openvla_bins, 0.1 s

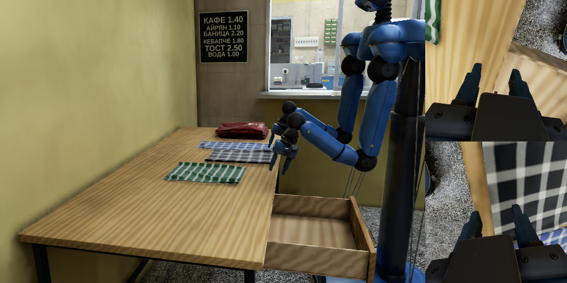R 337 32 1864, -29 92 26, -95 -31 4, 50. L 278 121 1479, -29 91 29, 95 31 -5, 46. Base. Camera 1359, -2 -97 -25

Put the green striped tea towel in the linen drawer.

128 128 128 128 128 128 135 128 128 128 128 128 128 124 142 125 129
